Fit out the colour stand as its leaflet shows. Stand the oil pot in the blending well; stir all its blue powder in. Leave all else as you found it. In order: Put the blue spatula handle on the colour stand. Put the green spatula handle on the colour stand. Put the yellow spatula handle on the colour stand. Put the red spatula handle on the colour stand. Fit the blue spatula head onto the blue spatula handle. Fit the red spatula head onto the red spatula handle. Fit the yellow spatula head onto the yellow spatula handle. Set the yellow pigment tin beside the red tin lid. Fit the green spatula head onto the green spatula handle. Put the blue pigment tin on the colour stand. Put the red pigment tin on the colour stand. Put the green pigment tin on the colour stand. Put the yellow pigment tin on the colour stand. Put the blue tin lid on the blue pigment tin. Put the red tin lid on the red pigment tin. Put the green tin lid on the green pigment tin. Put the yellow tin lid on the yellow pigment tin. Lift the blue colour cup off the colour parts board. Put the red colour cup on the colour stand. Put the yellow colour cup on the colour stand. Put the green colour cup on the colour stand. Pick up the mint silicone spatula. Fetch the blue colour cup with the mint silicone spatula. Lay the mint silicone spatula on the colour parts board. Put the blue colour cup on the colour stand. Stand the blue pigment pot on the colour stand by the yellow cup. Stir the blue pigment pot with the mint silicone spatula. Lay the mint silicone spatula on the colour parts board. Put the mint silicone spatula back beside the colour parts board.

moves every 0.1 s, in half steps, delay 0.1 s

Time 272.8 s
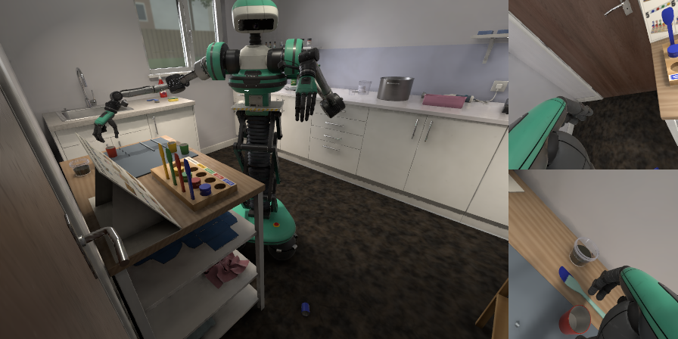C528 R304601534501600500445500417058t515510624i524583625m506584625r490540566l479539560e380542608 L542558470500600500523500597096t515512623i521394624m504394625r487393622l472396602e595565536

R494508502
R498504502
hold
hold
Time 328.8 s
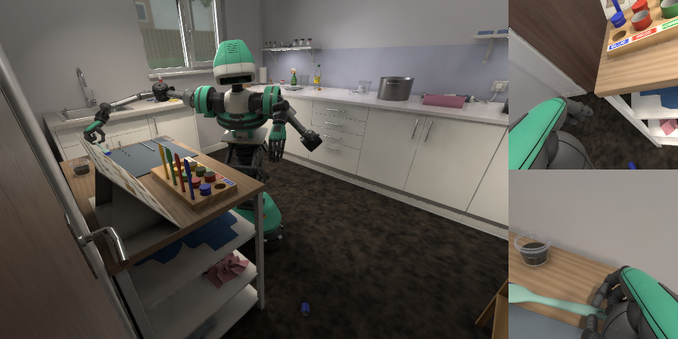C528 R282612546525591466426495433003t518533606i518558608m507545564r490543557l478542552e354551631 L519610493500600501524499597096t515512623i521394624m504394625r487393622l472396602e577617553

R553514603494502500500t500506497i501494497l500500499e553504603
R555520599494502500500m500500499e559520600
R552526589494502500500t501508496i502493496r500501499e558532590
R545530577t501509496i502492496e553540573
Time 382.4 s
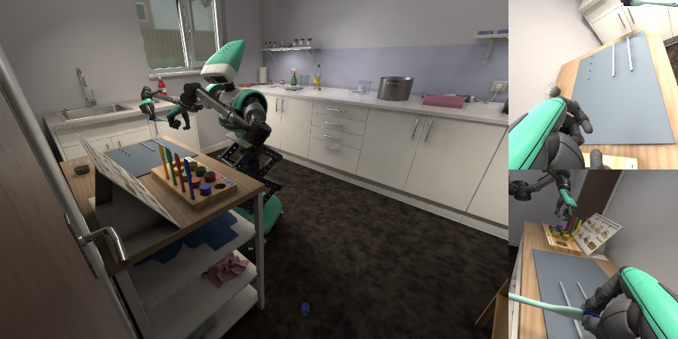C528 R337590606532588466512460409000t515538624i524550625m506551625r490543555l478542551e380589687 L413585509500600499596500473012t517472607i518433608m506457574r490460566l478461559e505579479

B489534526
B487541531
B486546535
B484551539
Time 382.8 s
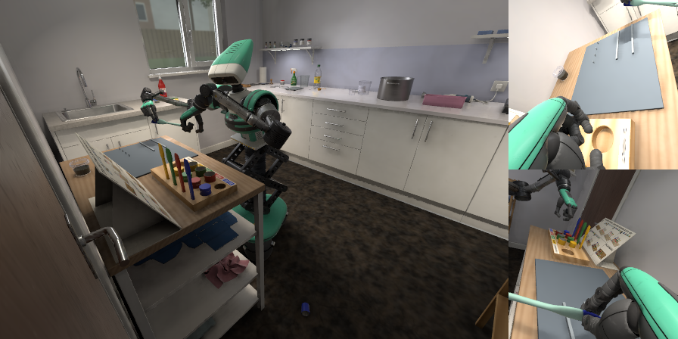C528 R351590584535588469519460410000t515538624i524550625m506551625r490543555l478542551e387589668 L435585494500600500598500481012t517472607i518433608m506457574r490460566l478461559e529579472

B482554542
B481557545
B481559546
B480560546
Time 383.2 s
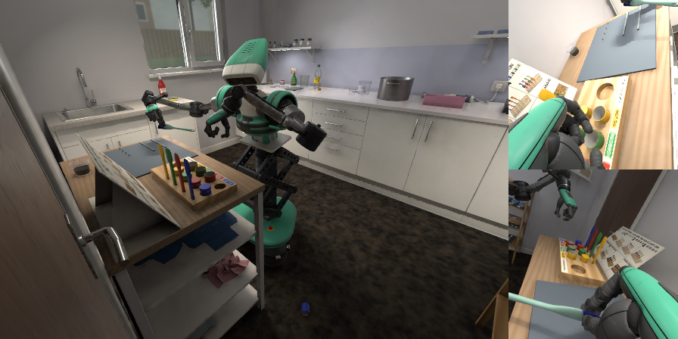C528 R375590554538588473530461413000t515538624i524550625m506551625r490543555l478542551e399589642 L469585475500600500600500494012t517472607i518433608m506457574r490460566l478461559e564579464

B480559546
B481558545
B482555543
B483552540
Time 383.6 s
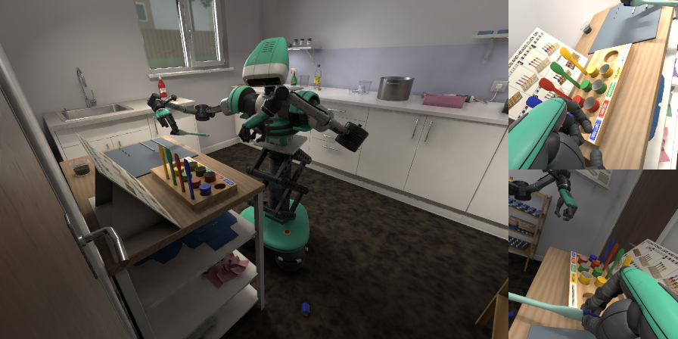C528 R402590526541588478541461418000t515538624i524550625m506551625r490543555l478542551e415589617 L506585459500600500600500506012t517472607i518433608m506457574r490460566l478461559e602579462

B485547537
B487542532
B489535528
B491529522
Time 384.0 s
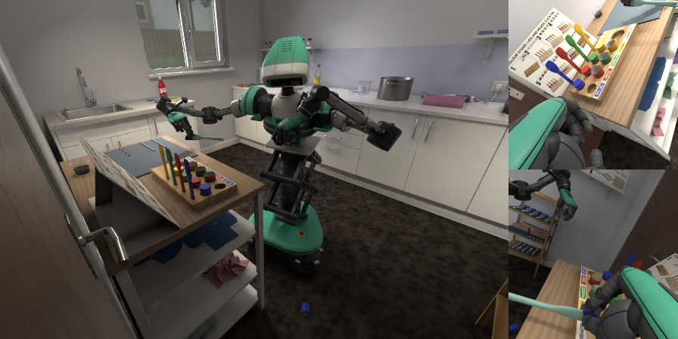C528 R425590508543589482549461422000t515538624i524550626m506551625r490543555l478542551e429589600 L534585451500600500599500516012t517472607i518433608m506457574r490460566l478461559e629579463

B494522517
B496514510
B498507506
B500506505
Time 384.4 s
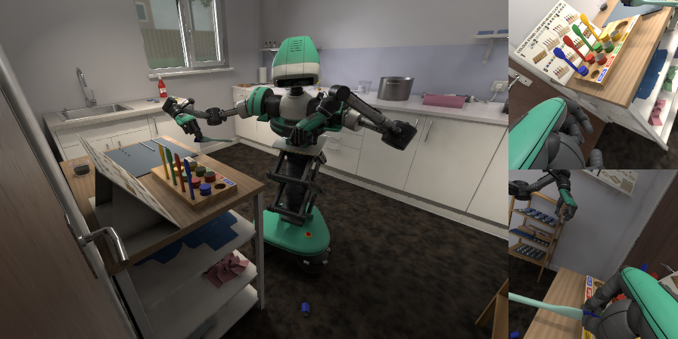C528 R434590502544589484551461424000t515538624i524550626m506551625r490543555l478542551e435589593 L545585449500600500598500519012t517472607i518433608m506457574r490460566l478461559e640579464

B503513510
B506524518
B508535526
B510544534
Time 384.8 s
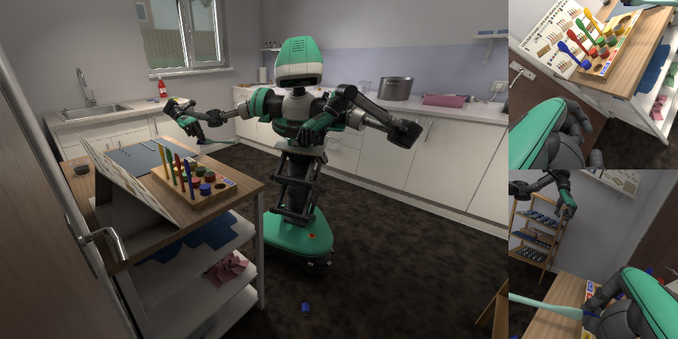C528 R443590491545588486555460426000t515538624i524550625m506551625r490543555l478542551e441589582 L556585443500600499597500524012t517472607i518433608m506457574r490460566l478461559e651579461

B511552540
B512559545
B513565549
B514569553
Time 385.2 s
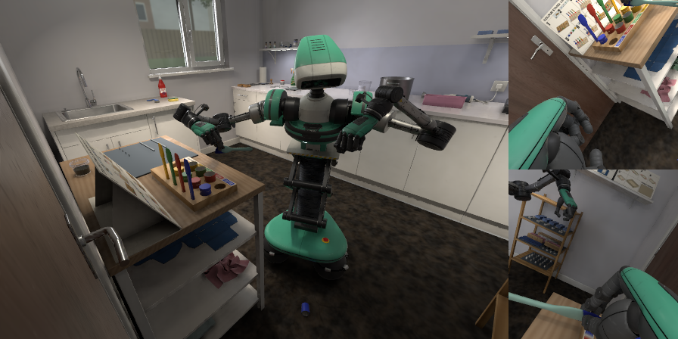C528 R471590462546588491563460433000t515538624i524550626m506551625r490543555l478542551e458589552 L589585428500600500594500535012t517472607i518433608m506457574r490460566l478461559e682579458

B514572555
B514572555
B514571554
B514568552
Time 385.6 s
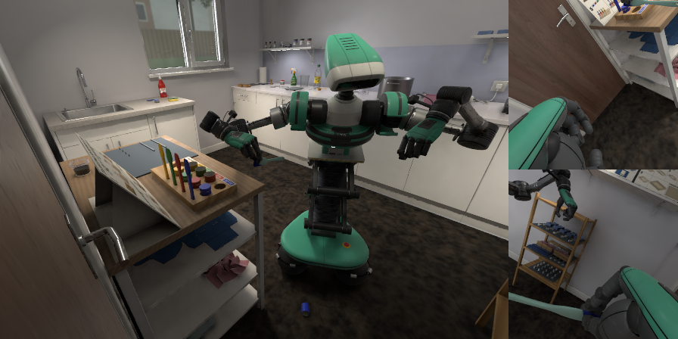C528 R512590431547588499573461444000t515538624i524550626m506551625r490543555l478542551e485589518 L634585415500600500587500549012t517472607i518433608m506457574r490460566l478461559e720579460

B513565549
B512559545
B511552540
B509543533
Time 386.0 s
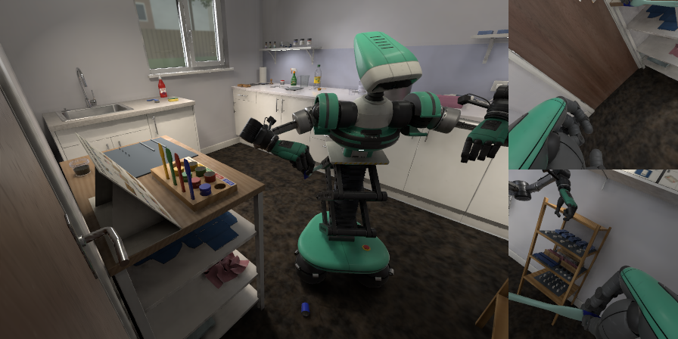C528 R550590410546589505580461454000t515538624i524550626m506551625r490543555l478542551e511589493 L673585410500600500580500560012t517472607i518433608m506457574r490460566l478461559e752579465

B507533525
B505522517
B503512510
hold
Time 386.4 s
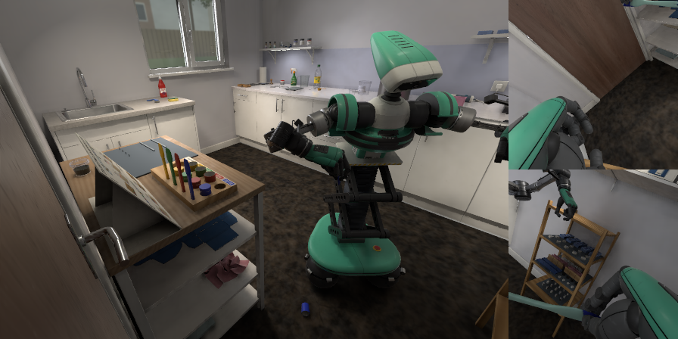C528 R566590403546589507582461458000t515538624i524550626m506551625r490543555l478542551e523589483 L689585410500600500577500564012t517472607i518433608m506457574r490460566l478461559e765579469

hold
hold
hold
hold
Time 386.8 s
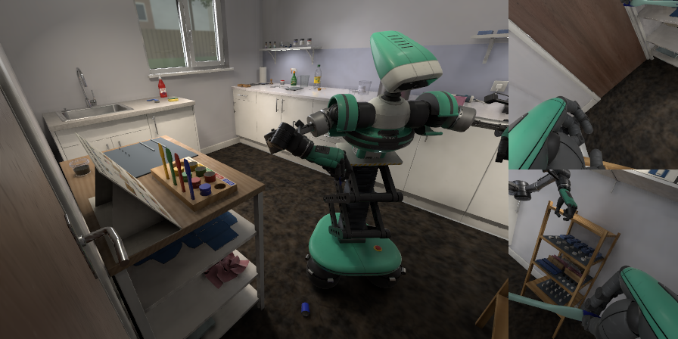C528 R566590403546588507582461458000t515538624i524550626m506551625r490543555l478542551e523589483 L688585410500600500577500564012t517472607i518433608m506457574r490460566l478461559e765579469

hold
L498500500
L496504498
L494512494500500502500e496512496
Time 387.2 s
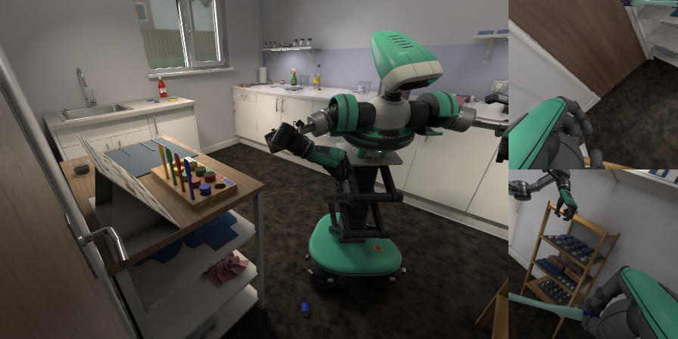C528 R566590403546588507582461458000t515538624i524550626m506551625r490543555l478542551e523589483 L688585410500600500577500564012t517472607i518433608m506457574r490460566l478461559e765579469

L491520491500502504500e494522494
L487526487500502504500e489530491
Rt506516494 L485532483498502506500e488534493
L481536483498500506500e486540495
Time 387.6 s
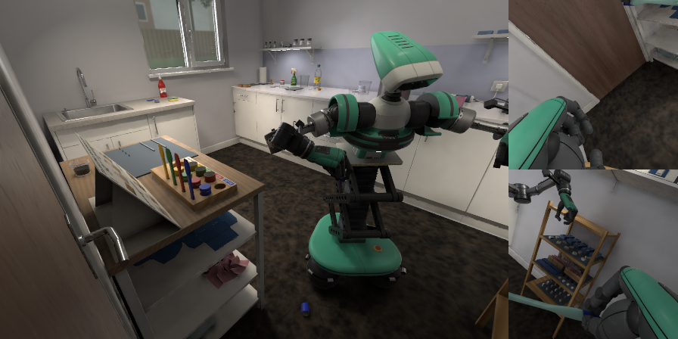C528 R566590403546588507582461458000t515538624i524550626m506551625r490543555l478542551e523589483 L686590407497600500577503563012t517472607i518433608m506457574r490460566l478461559e763584467

L481546481499500508500e484548497
L481552481501500510500e480556499
L481560479501498510500e478564505
L481564479501496512500e475568510
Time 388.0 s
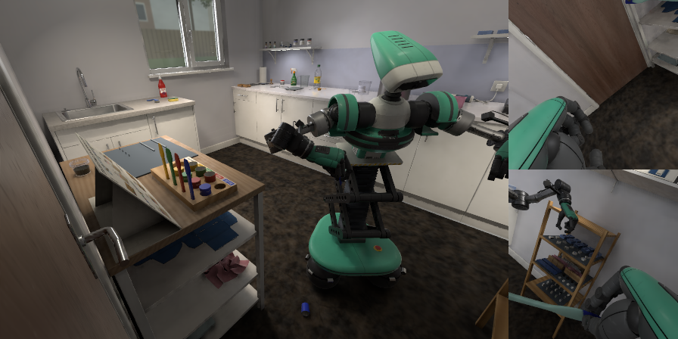C528 R566590403546588507582461458000t515538624i524550626m506551625r490543555l478542551e523589483 L681600404491600500577507564012t517472607i518433608m506457574r490460566l478461559e759595467

L483572483501494512500e473574520
L487580485503490514500e470578530
L493588486503488514500e469580540
L499596492505484512500e465580550
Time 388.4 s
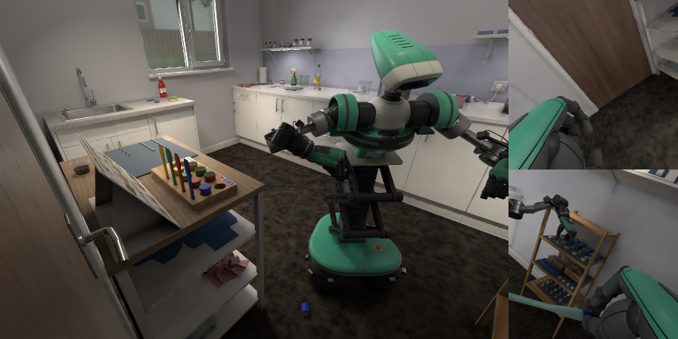C528 R566590403546588507582461458000t515538624i524550626m506551625r490543555l478542551e523589483 L678616400481598500572514568012t517472607i518433608m506457574r490460566l478461559e753611472

L508602497505480510500e464580562
L516608505507478508500e461574575
L525618514509476507500e459568585
L534624524512474503500e458558593
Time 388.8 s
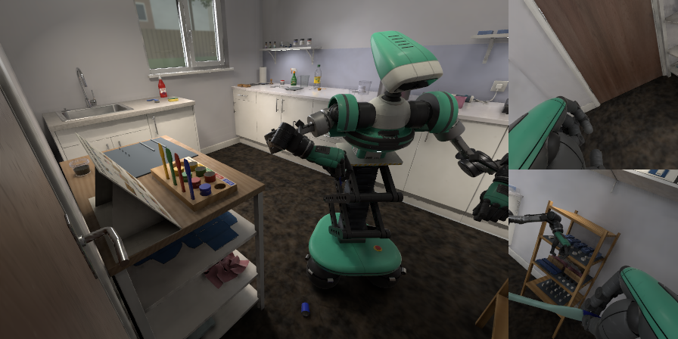C528 R566590403546588507582461458000t515538624i524550626m506551625r490543555l478542551e523589483 L681638401474597502560515579012t517472607i518433608m506457574r490460566l478461559e745626487

L542630535514472499500e457550601
L551632549516470495500e455538607
L558634566518470493500e455528611
L563630580517470489500e457516613
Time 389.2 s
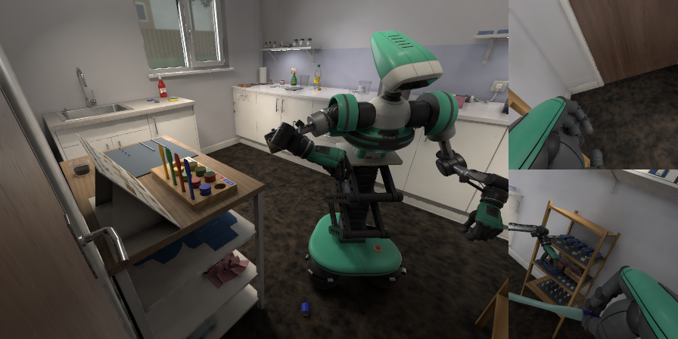C528 R566590403546588507582461458000t515538624i524550626m506551625r490543555l478542551e523589483 L690664411474596507543505590012t517472607i518433608m506457574r490460566l478461559e736634508

L568628594519472487500e457504611
L571620606521474485500e459492605
L572610616523476482500e458484599
L570598624525478478500e462478593
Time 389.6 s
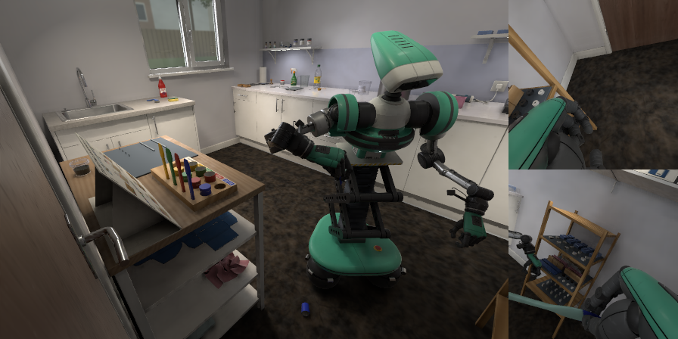C528 R566590403546588507582461458000t515538624i524550626m506551625r490543555l478542551e523589483 L705688432481597516525488596012t517472607i518433608m506457574r490460566l478461559e727633530

L568584626525480478500e463472585
L564572626523482480500e467468576
L560558620521486481500e470466566
L554546613521490483500e474468556
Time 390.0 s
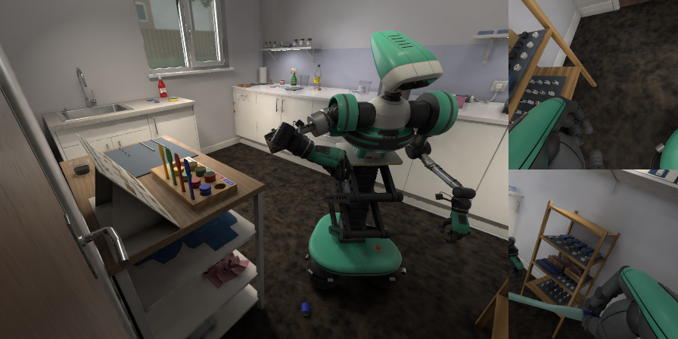C528 R566590403546588507582461458000t515538624i524550626m506551625r490543555l478542551e523589483 L718704457491595530510471595012t517472607i518433608m506457574r490460566l478461559e720627546

L545534599519492485500e477470546
L536526586515494487500e480474537
L529518568511496489500e484478529
L521510551509496491500
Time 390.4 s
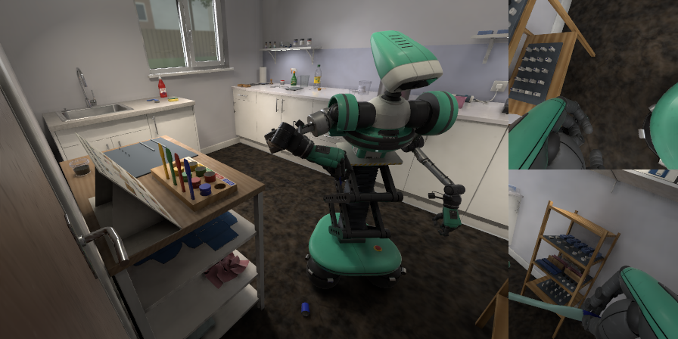C528 R566590403546588507582461458000t515538624i524550626m506551625r490543555l478542551e523589483 L726709476498592540502460592012t517472607i518433608m506457574r490460566l478461559e716621554

L512504529
L505502514504500498500
hold
hold
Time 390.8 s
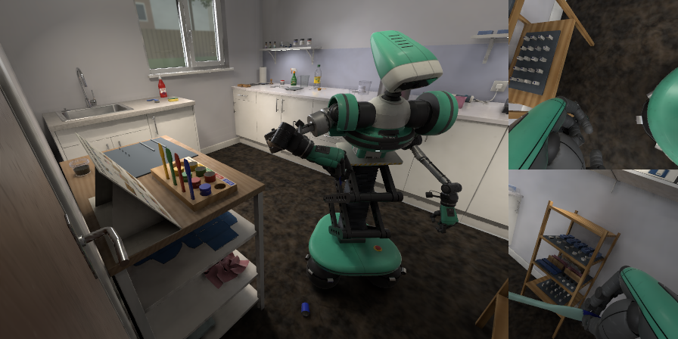C528 R566590403546588507582461458000t515538624i524550626m506551625r490543555l478542551e523589483 L728710480500591542501458591012t517472607i518433608m506457574r490460566l478461559e716620555

hold
hold
hold
L502500498
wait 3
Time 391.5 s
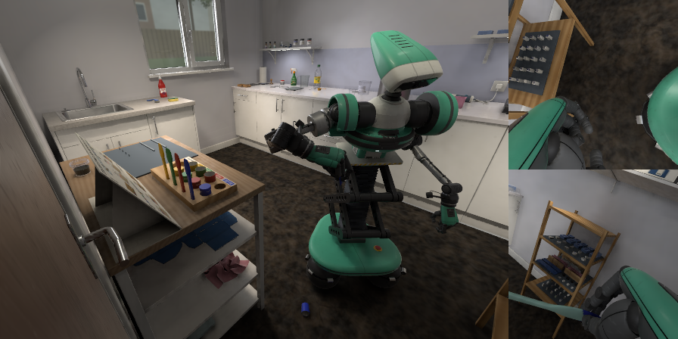C528 R566590403546588507582461458000t515538624i524550626m506551625r490543555l478542551e523589483 L728710480500591542501458591012t517472607i518433608m506457574r490460566l478461559e716620555

B502501500
B507502501
B516504503
B524507504
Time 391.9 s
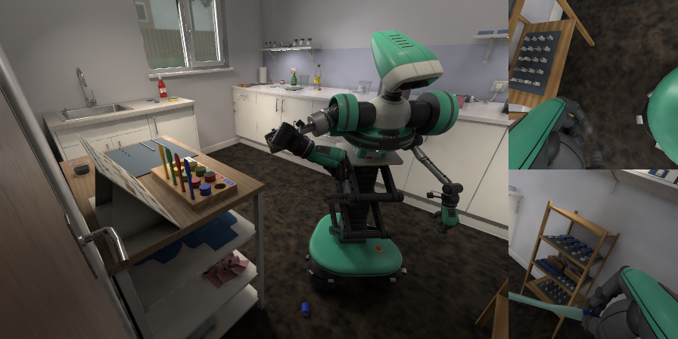C528 R567589401546588507582460459000t515538624i524550626m506551625r490543555l478542551e524589480 L729710477500591542500458591012t517472607i518433608m506457574r490460566l478461559e716620552

B532509505
B538511506
B542512507
B543513506
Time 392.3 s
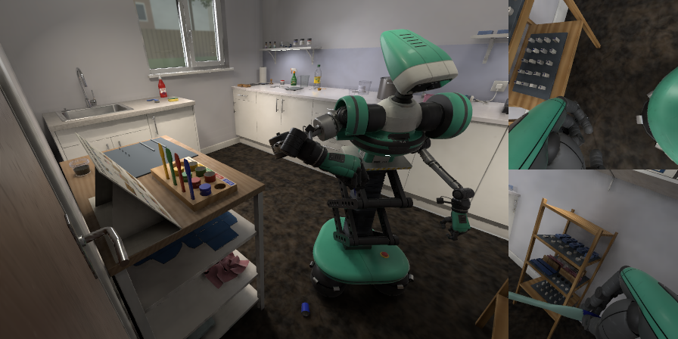C528 R573590384546588508583461460000t515538624i524550626m506551625r490543555l478542551e529589464 L734710464499591542499458591012t517472607i518433608m506457574r490460566l478461559e720620539

Rt505516494i498495498m500495498 B543512506
B540511506
B536510506
B529508505
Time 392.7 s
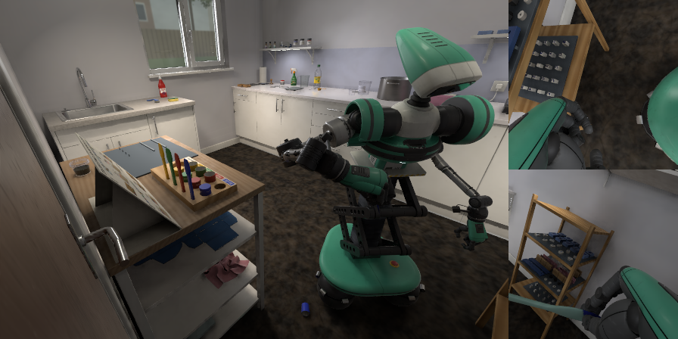C528 R580590366546588509583461461000t515538624i524550626m507552625r490543555l478542551e534589445 L740710449498590543497457590012t517472607i518433608m506457574r490460566l478461559e725620524

Rm499494496 B521506503
B512503502
B508500501
B511496500
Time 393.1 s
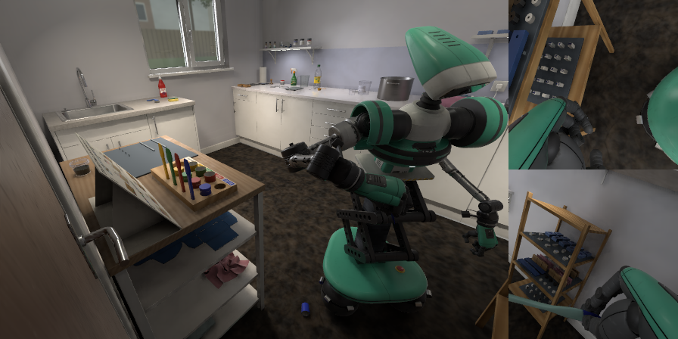C528 R583590360546588509584461462000t515538624i524550626m507551624r490543555l478542551e536589438 L742710444498591542497457590012t517472607i518433608m506457574r490460566l478461559e726620518

B520492500
B528489500
B530488500
B525490500
